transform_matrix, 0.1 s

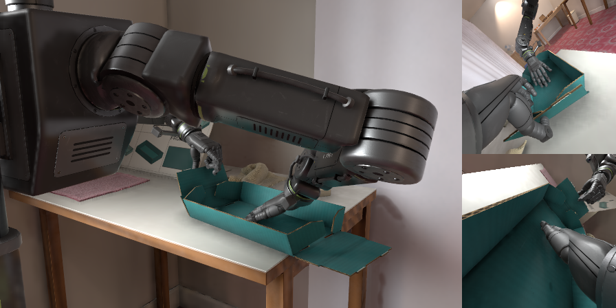R 420 -224 726, 11 2 -99, 26 97 5, 25, tips 46 87 62, 22 120 82, 4 130 84, -15 122 82, -33 103 71. L 481 -2 819, -4 -20 -98, 17 96 -20, 29, tips 13 -11 91, 13 -68 92, 5 -37 63, -8 -34 56, -18 -33 50. Base. Camera -332 -597 1082, 82 53 -20, 54 -84 -1
right matrix: -0.961 0.256 0.106 0.420 0.260 0.966 0.019 -0.224 -0.097 0.045 -0.994 0.726; gripper: 0.025; thumb: 0.046 0.087 0.062; index: 0.022 0.120 0.082; middle: 0.004 0.130 0.084; ring: -0.015 0.122 0.082; little: -0.033 0.103 0.071
left matrix: -0.985 0.170 -0.037 0.481 0.174 0.964 -0.200 -0.002 0.001 -0.204 -0.979 0.819; gripper: 0.029; thumb: 0.013 -0.011 0.091; index: 0.013 -0.068 0.092; middle: 0.005 -0.037 0.063; ring: -0.008 -0.034 0.056; little: -0.018 -0.033 0.050
base: 0.000 0.000 0.000

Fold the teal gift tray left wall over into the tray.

right matrix: -0.963 0.255 0.086 0.419 0.254 0.967 -0.025 -0.226 -0.090 -0.002 -0.996 0.719; gripper: 0.010; thumb: 0.047 0.087 0.062; index: 0.022 0.117 0.085; middle: 0.006 0.113 0.099
left matrix: -0.982 0.186 -0.030 0.477 0.188 0.971 -0.146 -0.019 0.002 -0.149 -0.989 0.827; gripper: 0.028; thumb: 0.013 -0.011 0.090; index: 0.013 -0.067 0.092; middle: 0.005 -0.037 0.062; little: -0.017 -0.033 0.050
